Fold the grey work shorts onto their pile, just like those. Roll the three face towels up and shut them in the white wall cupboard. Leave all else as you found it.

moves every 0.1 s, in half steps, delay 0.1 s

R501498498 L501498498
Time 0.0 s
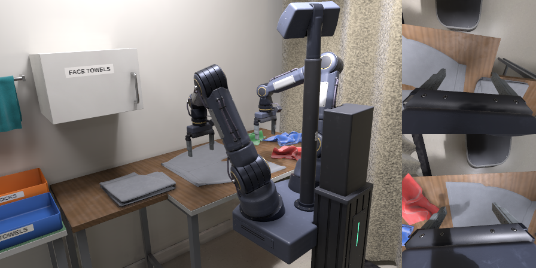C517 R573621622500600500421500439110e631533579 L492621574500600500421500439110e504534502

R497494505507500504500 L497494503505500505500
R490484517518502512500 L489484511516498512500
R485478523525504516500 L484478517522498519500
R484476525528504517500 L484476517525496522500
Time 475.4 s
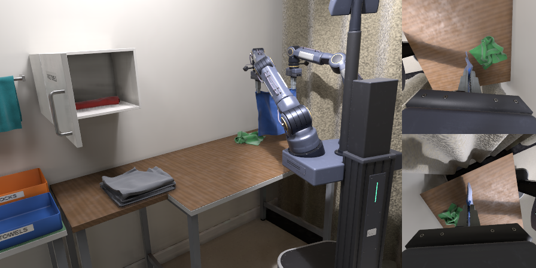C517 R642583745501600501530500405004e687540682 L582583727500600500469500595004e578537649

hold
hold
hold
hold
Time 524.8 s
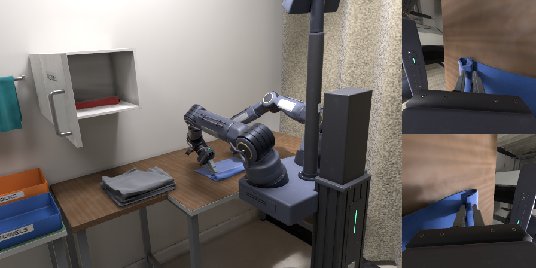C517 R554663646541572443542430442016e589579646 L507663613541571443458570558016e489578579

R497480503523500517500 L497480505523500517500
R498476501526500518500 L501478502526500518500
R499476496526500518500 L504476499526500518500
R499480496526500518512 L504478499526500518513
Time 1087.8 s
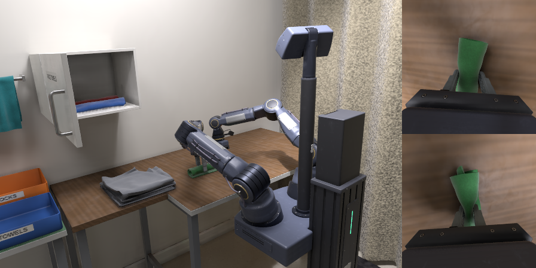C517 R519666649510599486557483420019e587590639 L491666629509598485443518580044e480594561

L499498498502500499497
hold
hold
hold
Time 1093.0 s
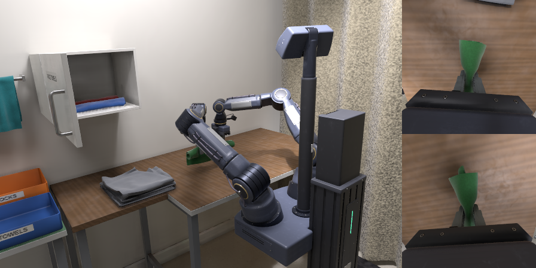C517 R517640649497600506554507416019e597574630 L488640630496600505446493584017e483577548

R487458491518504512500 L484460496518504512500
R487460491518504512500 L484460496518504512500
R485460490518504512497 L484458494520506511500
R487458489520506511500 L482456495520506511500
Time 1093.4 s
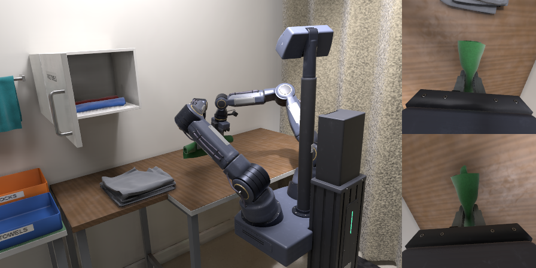C517 R514632647489598519550522416019e599568625 L485632630489598519450478584017e483571539

R487460489519506509500 L482460495518504512500
R487460489519504509500 L484460494520504511500
R485458490520504511500 L484460494520504511500
R485458490520504511500 L484458494519506509500
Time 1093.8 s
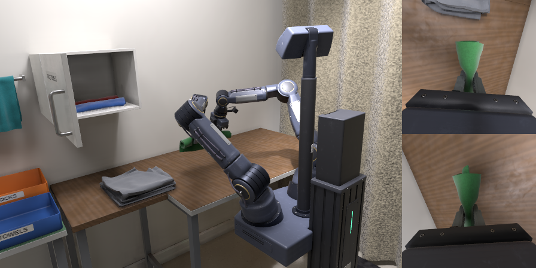C517 R511624645483593532545537418018e600563620 L481624628482593532455463581017e485567530

R485460492519504509500 L482458496519506509500
R485460492519504509500 L482460496519506509500
R485460490522506511500 L482460495520504511500e504490460
R485460490522506511500 L481460493520504511500
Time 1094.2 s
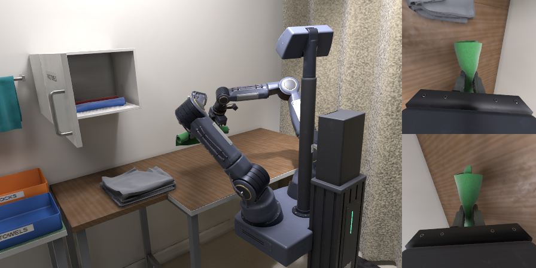C517 R508616643477586545539551423018e599560615 L477616628477586545461449577017e486563522

R484460488519504509500 L481460493521504509500
R483460490519504509500 L480458495521506509500
R482460488521504509500 L480460495519506509500
R482462488519506509500 L482462495519504509500
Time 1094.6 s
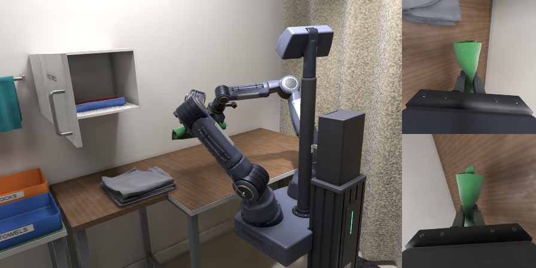C517 R504607641473577558532564430018e597558611 L473608627473577558468436570017e488561513

R490476492512504507497 L490476494512502507500
hold
hold
hold
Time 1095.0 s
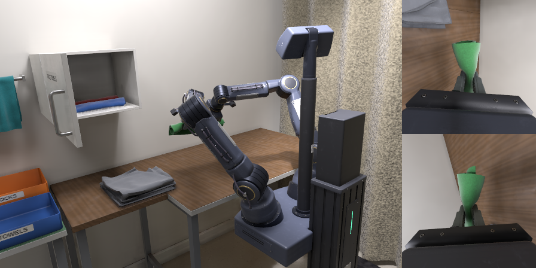C517 R502604640472572564528570434017e596558609 L471604626471572563471431566017e490560511

hold
hold
hold
hold
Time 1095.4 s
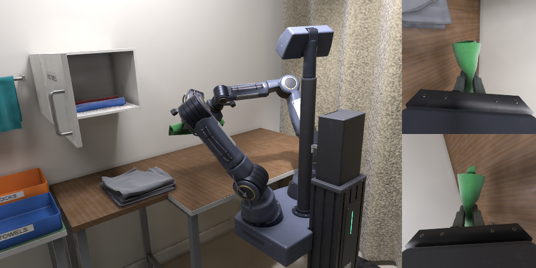C517 R502604640472572564528570434017e596558609 L471604626471572563471431566017e490560511

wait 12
R502496499 L502496499
R502488499e498494507 L502488499e496492501
R503476497e498482507 L502476499e496480501
R504466499e499468504 L501464498e498466501
R502456499e498460501 L501456498e500460500
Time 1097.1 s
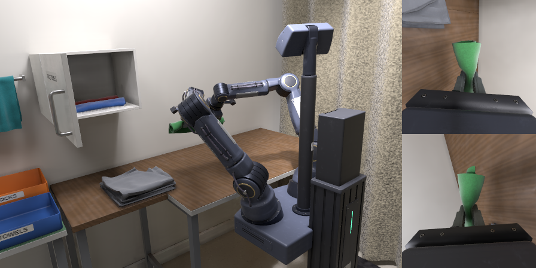C517 R502600640472572564528569434017e596554610 L471600626471572563471431566017e490556511

R502446499e498456499 L502446499e501456502
R501444498e498456499 L502444499e501456502
R502448499e498456499 L502450499e498456501
R502456499e498458501 L502456499e498458501
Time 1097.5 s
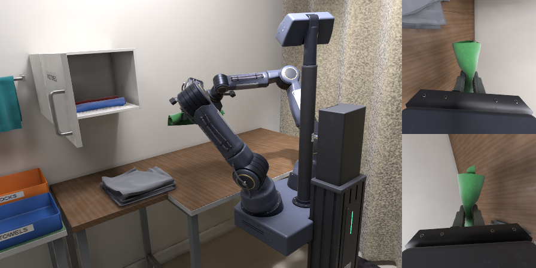C517 R502589640472572564528570434017e596545610 L471589626471572563471430566017e490547511

R502456499e498458501 L502456499e498458501
R502456499e498458501 L504454499e500458500
R504456499e498458501 L503456497e498458501
R504456499e498458501 L501458498e498460501
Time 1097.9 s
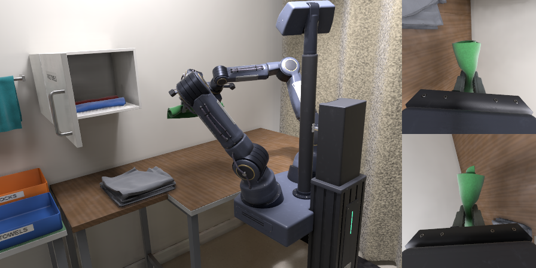C517 R502580640472572564528569434017e596536610 L471580626471572563471431566017e490538511

R502456499e498458501 L502458499e498458501
R501454498e498456501 L502454499e499456502
R503456497e498458501 L504456499e498456501
R504456499e498458501 L502454499e498458501
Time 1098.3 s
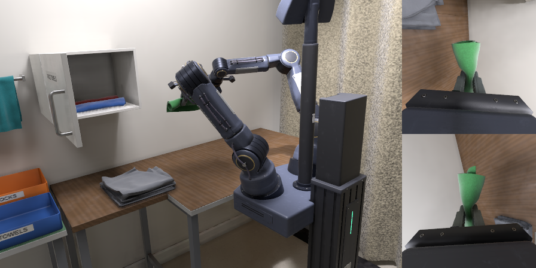C517 R502571640472572564529570434017e596527610 L471571626471572563471431566017e490529511

R502456499e498458501 L502456499e498458501
R502456499e498458501 L502454499e498458501
R502454499e498456501 L502454499e500456500
R504456499e498458501 L503456497e500458500
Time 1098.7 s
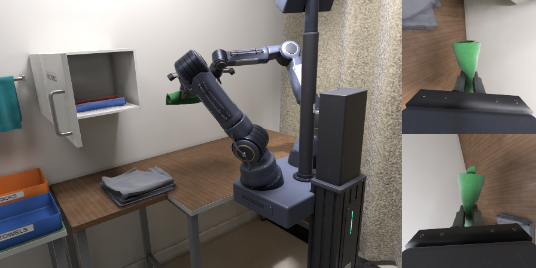C517 R502562640472572564528570434017e596518610 L471562626471572563471431566017e490520511

R502454499e498458501 L504454499e500456500
R502460499e498458501 L501460498e498458501
R502468499e497458503 L502466499e496458501
R503480497e499472502 L502480499e496472501
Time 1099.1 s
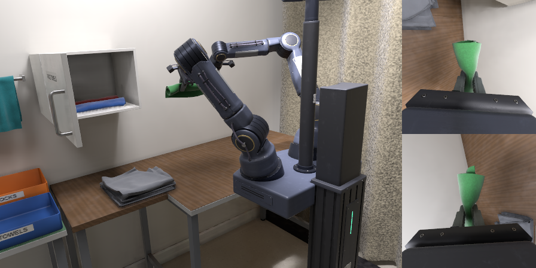C517 R502554640472572564528570434017e596509610 L471554626471572563471431566017e490511510

hold
hold
R502496499
hold
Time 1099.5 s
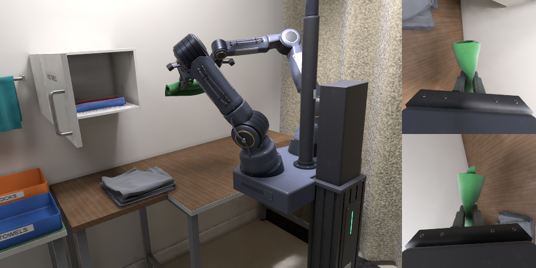C517 R502553640472572564528570434017e596508610 L471554626471572563471431566017e490510511

hold
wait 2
Le508492500
Le521484502
Le530480502
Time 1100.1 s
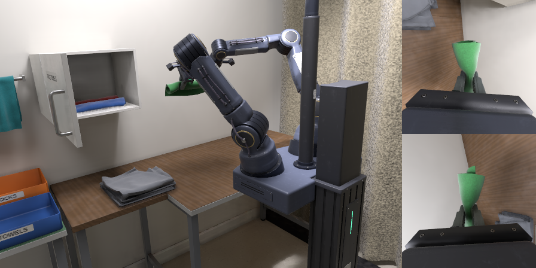C517 R502553640472572564528570434017e596507610 L471553626471572563471430566017e492508511

Le530484504
Le528484505
Le526486505
Le524486506
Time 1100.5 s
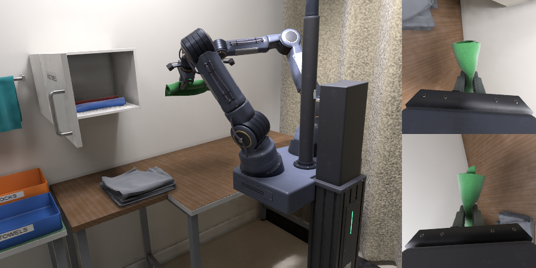C517 R502553640472572564528570434017e596508610 L471553626471572563471431566017e498504511

Le524488506
Le522488506
hold
Le509496504
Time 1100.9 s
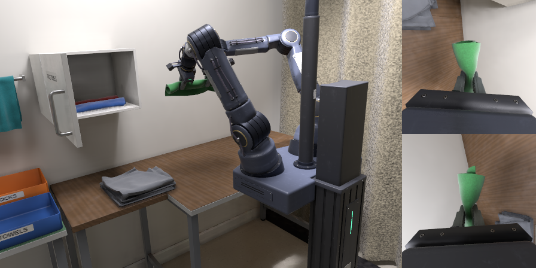C517 R502553640472572564528570434017e596507610 L471553626471572563471430566017e502502512

hold
hold
hold
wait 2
B501506502
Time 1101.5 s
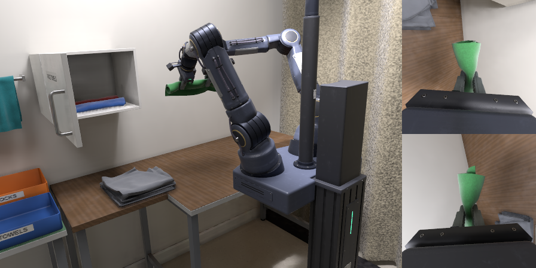C517 R502553640472572564528570434017e596508610 L471553626471572563471431566017e503502512

B502516505
B503528509
B504539513
B506549517
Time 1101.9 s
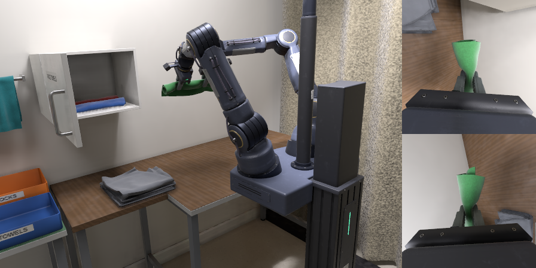C517 R493553635471572563530569434017e585508605 L463553620470572563470431565017e494502505

L498498494 B506557519
B507564521
B507567522
B507569524
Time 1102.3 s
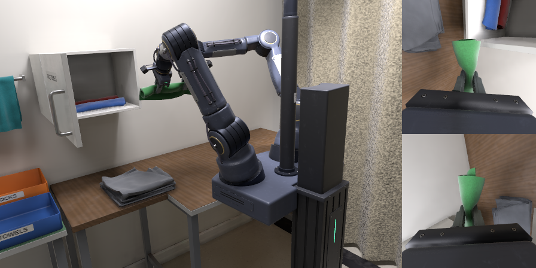C517 R466553616467572561533570436017e559508592 L437553600466572561466431564017e474502486

B507567523
B507565522
B506561521
B505553518
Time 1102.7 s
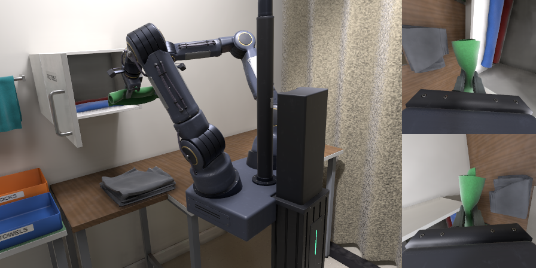C517 R437553594463572559537570439017e532508576 L408553576463572559462431561017e454502465

B505544515
B504532511
B503521507
B501510503
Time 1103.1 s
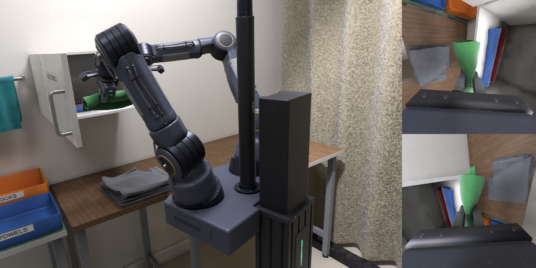C517 R420553579461572558540570440017e518507566 L392553560461572557460430560017e444502453

hold
hold
hold
hold
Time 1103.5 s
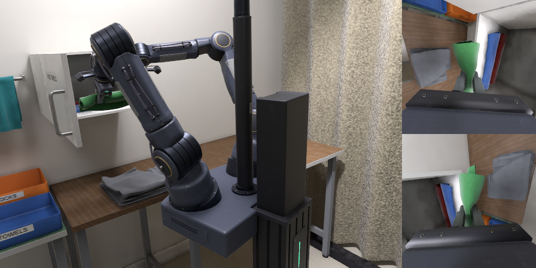C517 R419553578461572558540570440017e517508566 L391553559460572557460430560017e443502453

hold
hold
hold
R494504502 L494504502
R485508504 L485508504
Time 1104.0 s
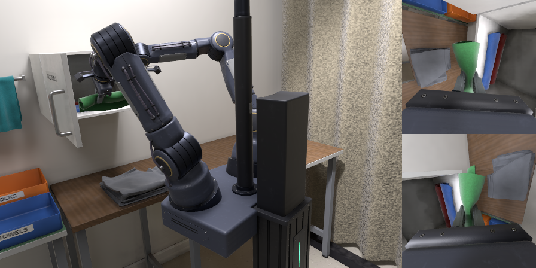C517 R419553578461572558540570440017e517508566 L391553559460572557460430560017e443502453

R479512508 L479512506
R479512508499498498500 L479510506499500498500
R481510507 L481510507
R484508509 L482508509
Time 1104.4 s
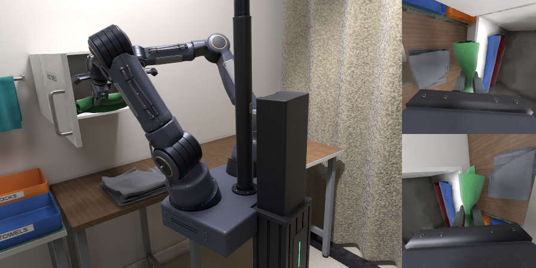C517 R414556579461572557541569440017e512510566 L386556560461573557459431560017e440503456

R484510509 L482508509
R484510511 L484510509
R482510511500498500500 L482510511
R483508513 L484508511500498500500
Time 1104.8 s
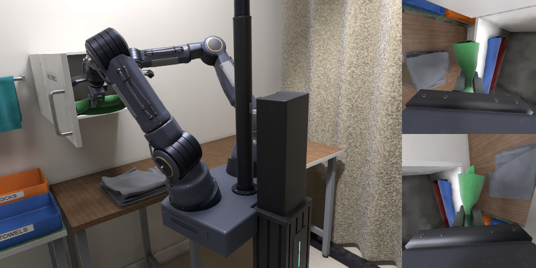C517 R410558581461573557541569440017e509512567 L382558562461573557459431560017e437505459

R485508514498500499500 L485508512498498499500
R487510514 L487508514
R487510514 L485510514
R485510514499500498500 L485510514500500500500
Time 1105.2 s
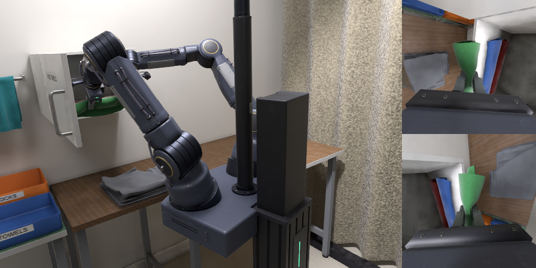C517 R406561584462574556542568439017e505515567 L378561565461574555458432561017e434507462

R486508516 L485510514498500499500
R486508516498498499500 L486508516
R488508516 L488506518
R488506518498500501500 L488506518499500498500
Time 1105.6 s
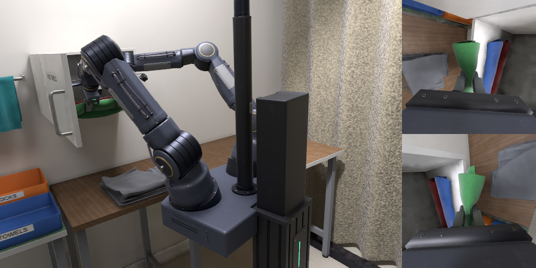C517 R403563588462575555543566439017e502517568 L375563568462575555458434561017e431509467

R488506518 L488504518
R487504520498500499500 L486502518498500499500
R489502520 L488502518
R489502520 L489502520
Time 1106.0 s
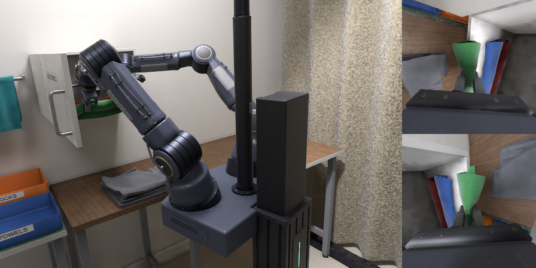C517 R399564592463576554543565438017e499520569 L371564572463576554457435562017e428512471

R488500518500500500500 L489502520
R486500518 L487500520
R487500520 L487500520500500500500
R489502520500500500500 L489500520
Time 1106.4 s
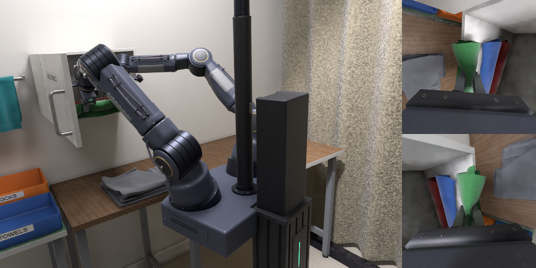C517 R396565596463576553543565437017e496523569 L368565577463576553457435563017e426515476

R489502520 L489502520
R489502520 L488502518500500500500
R487502520 L486502518
R487504520 L486502518
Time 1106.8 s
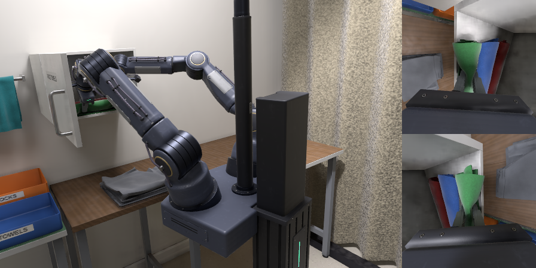C517 R393566600464576553543565437017e493526570 L365565581463576553457435563017e424518481

R486502518 L487504520
R488502518 L487502520
R488502518 L486502518
R487502520 L488502518
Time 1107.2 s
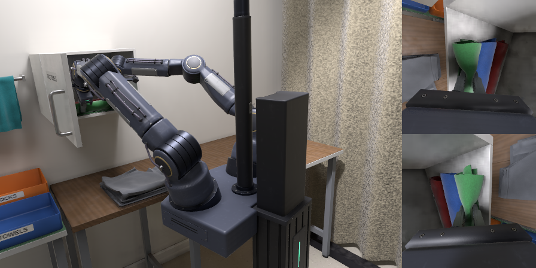C517 R390566604464576553543565437017e489530569 L362566585463576553457435563017e422522486

R487500520 L487500520
R488500518 L489500520
R495500512 L493500512
hold
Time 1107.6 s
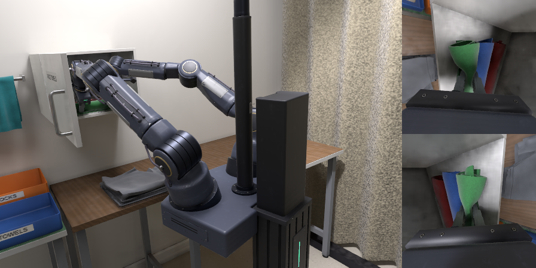C517 R387567608464576553543564437017e485534568 L359567589464576553457436563017e421526490

hold
hold
R502500499
R502500499500500500492 L502500499500500500492
R501500502498498499492 L501502502500498500492
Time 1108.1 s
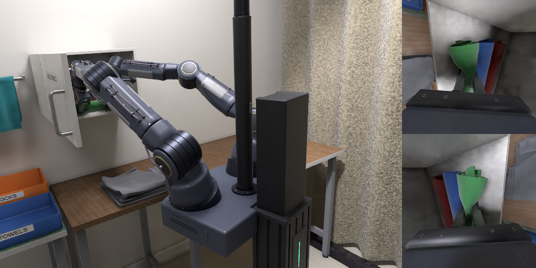C517 R386567608463576553543565437017e485534568 L358567589463576553457435563017e421526490

R499502504498498499492 L497504503498498501492
R498502507 L495502505498500501493
R498500507500500500513 L495500505500500500513
R501496504 L499496502
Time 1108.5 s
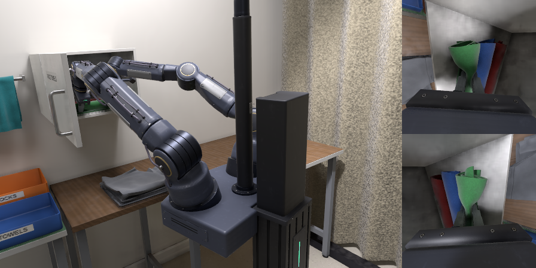C517 R385567609463577552544564437022e484536568 L357567590463577553456436563013e420528492

R503494497502500499510 L502492499500500500524
R503492497 L504490499
R505494495501500502510 L506490498502500501527
R505492495501500502500 L505490496
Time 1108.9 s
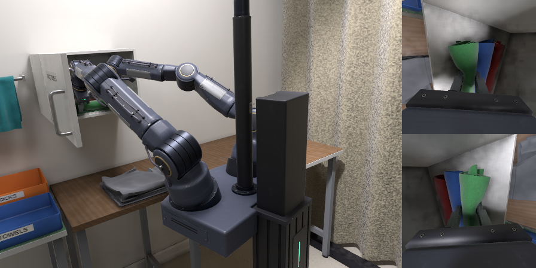C517 R385566610463576553544564437042e484535567 L357566590463577553456436563040e421527492

R507494494500500500510 L507492494500500500510
R505492496 L505492496500500500500
R505496496500500500500 L505494496
hold
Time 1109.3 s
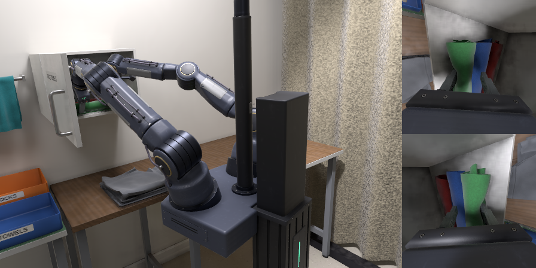C517 R386564609463576553544565437055e484534567 L358565590463576553457435563056e421526491

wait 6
R503498497
hold
hold
hold
R507498496 L505498496501500502500
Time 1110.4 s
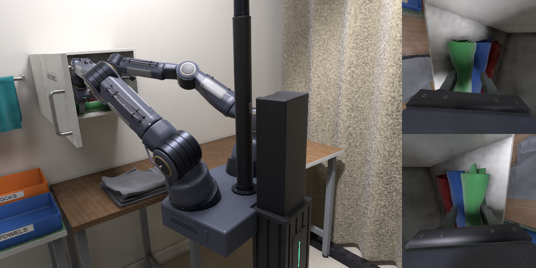C517 R386564609463576553543565437055e484534567 L358564589463576553457435562056e421526491

R511498493502500501500 L509496494
R510496491 L509496489
R510496491e506500507 L509496489502500499500
R508498490e504500507 L508498490
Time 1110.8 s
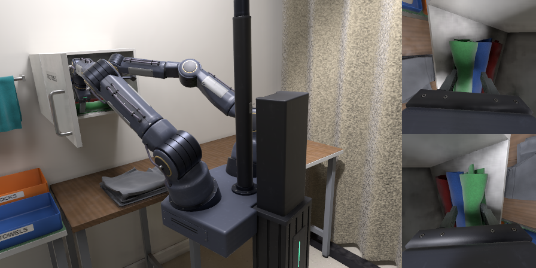C517 R387564607463575554543566438055e487532568 L359564588462575554457434562056e422524489

R510498491e505496505 L508498492
R510498491e505494503 L510496491501500502500
R510498491e505498503 L510496491
R510496491 L510496491
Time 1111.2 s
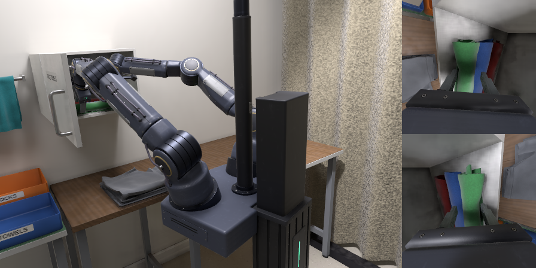C517 R388564605462575554543566438055e488530569 L360563586462575554458434562056e422522486

R510498491 L510498491
R510498491 L508496490
R508498492 L508496490
R508496492 L510498491
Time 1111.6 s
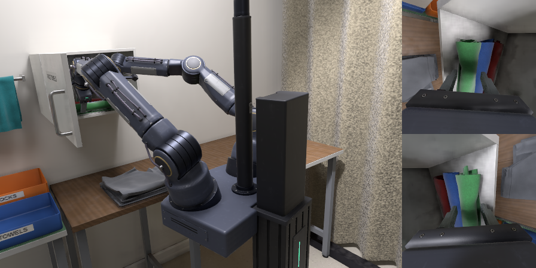C517 R390563604463575554543566438055e490529569 L361563584462575554458434562056e423521484

R508496492 L510498491
R509498494
hold
hold
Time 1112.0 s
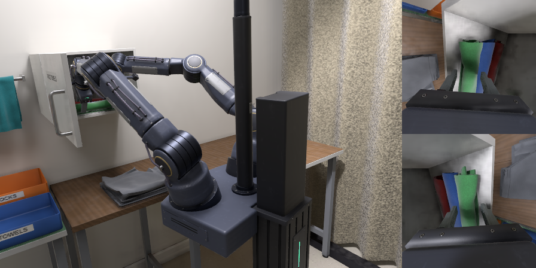C517 R391563603463575554543566438055e491528569 L362563583462575554457434562056e423520483

R502498499
R505496495 L507496496
R518486476502500501500 L521486478
R535474455 L536474457502500499471
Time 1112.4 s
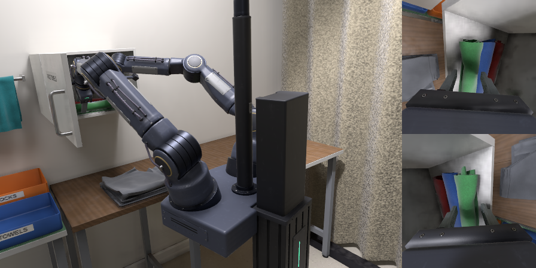C517 R392563601463575554543566438055e492526569 L364563582462575554457434562056e424518481

R547470444 L546470442504498499500
R551476443498500501500 L550474441503494497500
R552486448496500499500 L549480445505492495500
R557488449493500498500 L552480448507490494500
